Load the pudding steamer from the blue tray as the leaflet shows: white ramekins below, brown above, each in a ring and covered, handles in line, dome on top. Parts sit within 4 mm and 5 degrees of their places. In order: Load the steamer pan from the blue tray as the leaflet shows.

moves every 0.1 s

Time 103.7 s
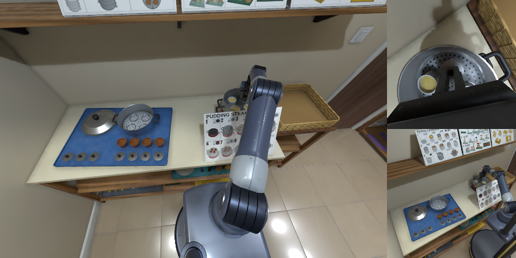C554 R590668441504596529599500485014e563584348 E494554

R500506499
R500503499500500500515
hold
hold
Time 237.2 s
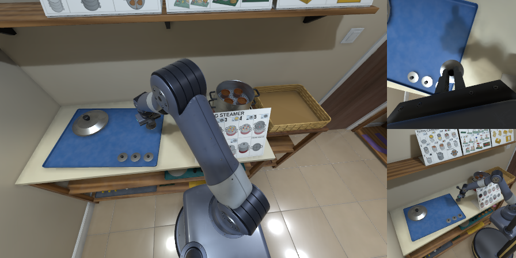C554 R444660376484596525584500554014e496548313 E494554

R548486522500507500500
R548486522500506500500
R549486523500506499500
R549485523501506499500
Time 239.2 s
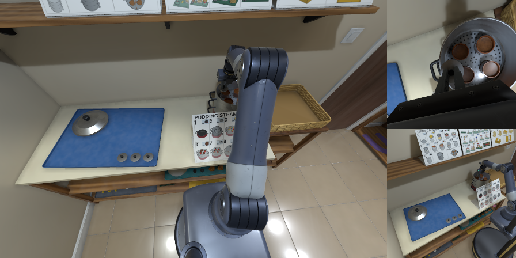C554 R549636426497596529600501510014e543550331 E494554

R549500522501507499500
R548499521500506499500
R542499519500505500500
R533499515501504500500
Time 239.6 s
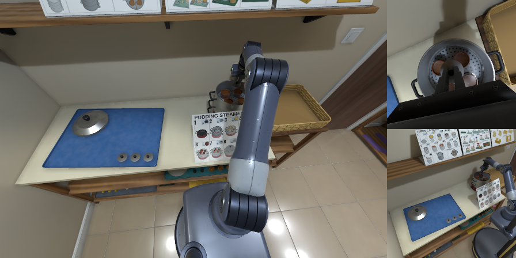C554 R569636436499596529600500501014e552561338 E494554

R523499510501503499500
R514499506
R506499502500501500500
hold
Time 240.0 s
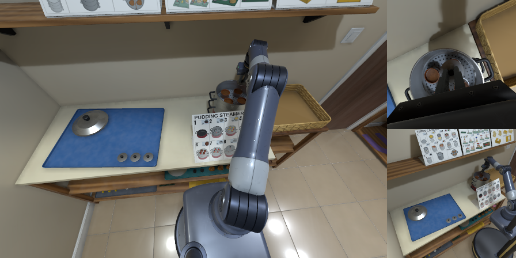C554 R576636439501596529600500498014e555566341 E494554

hold
hold
R500499499
hold
R499499499
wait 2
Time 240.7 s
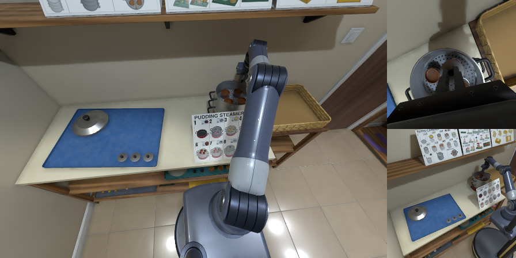C554 R576636439501596529600500498014e555566341 E494554

hold
R500503498
R500509498
R499518499
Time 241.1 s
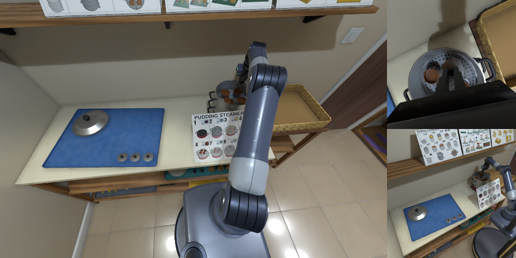C554 R576639439501596529600500498014e555566341 E494554

R499525499
R499526499
R499524499
R500518499
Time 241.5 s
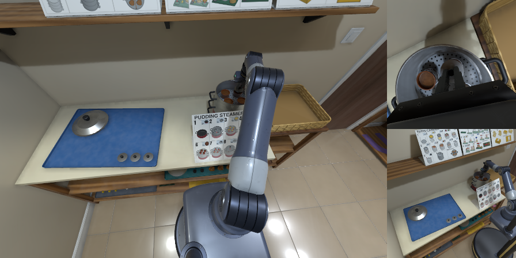C554 R575650439501596529600500498014e555570343 E494554

R500511499
R500506498
R500504498500500500515
R500501499
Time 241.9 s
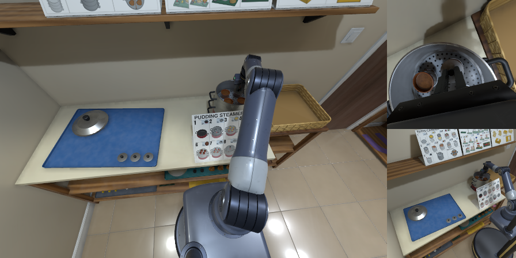C554 R575653439501596529600500498021e556571344 E494554

hold
hold
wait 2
R500494499
R500487499
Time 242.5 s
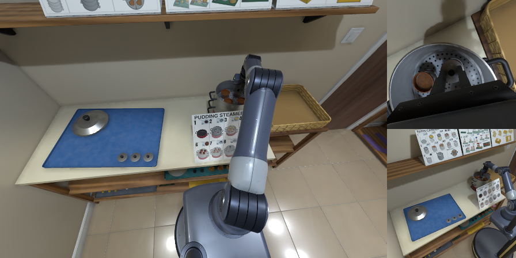C554 R575652439501596529600500498029e556571344 E494554

R499476498
R497469497500499500505
R491468493500498500500
R484473488499496500500
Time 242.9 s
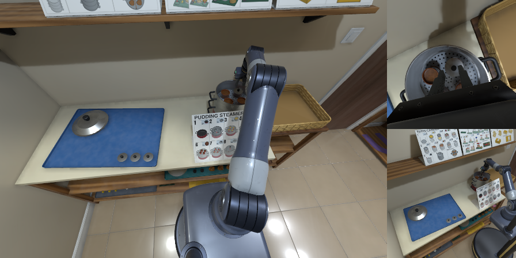C554 R573641438500596529600500499034e554565341 E494554

R473483481499495500500
R464493475499494500500
R457498470499494500500
R455500468499494500500
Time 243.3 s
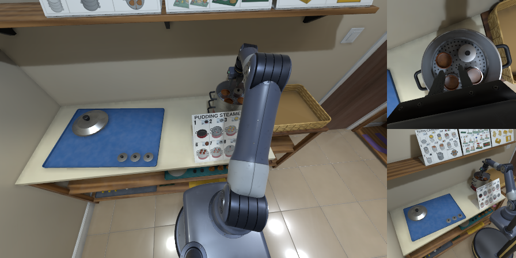C554 R559636428498596528600500508034e547553333 E494554

R454501467498493500500
R455502468498493500500
R454502468498493500500
R454502467498493500500
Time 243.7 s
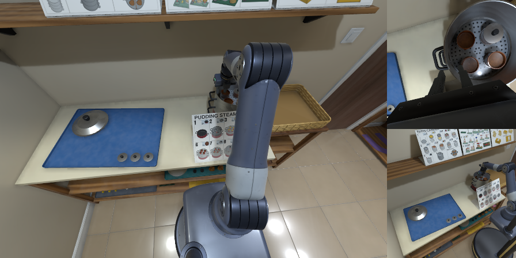C554 R539638414496597525598499518034e538544324 E494554

R455502468499494500500
R455504468499494500500
R455507468498493500500
R456509468498493500500
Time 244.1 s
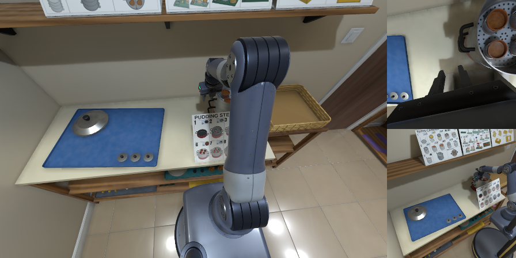C554 R519640401494597523596499528034e531538316 E494554

R456510468499493500500
R456511468499493501500
R456512469498493501500
R456511469498494500500
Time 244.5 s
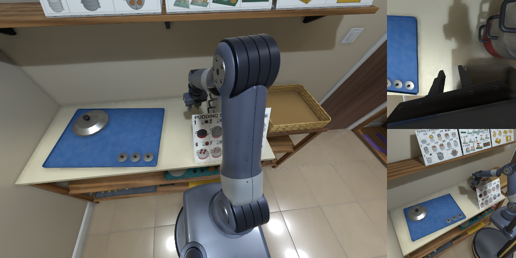C554 R499645387492598520593500537034e523536311 E494554

R456511469499494500500
R457512469499493500500
R458516469499493500500
R459520470499493500500
